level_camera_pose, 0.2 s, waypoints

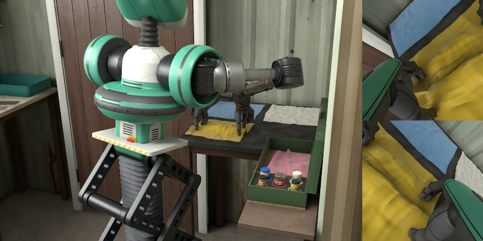R 234 690 1748, -1 100 -4, 25 4 97, 61, tips 15 10 124, 24 84 125, 6 88 126, -10 40 66, -21 39 60. L 63 690 1825, -2 100 -4, -44 -5 -90, 61, tips 15 -9 125, 23 -84 125, 6 -86 125, -9 -41 66, -21 -39 60. Base. Camera 1487, -1 34 94, 100 3 0
R559672687499600496525504597061t500500500i500500500m500500500r500500500l500500500 L516673706498600496456495410061t500500500i500500500m500500500r500500500l500500500 B500500500

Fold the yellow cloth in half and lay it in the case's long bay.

R558673686499600495525505597061m500497500 L515673706498600495456495410060t499500500m500503500l500500499
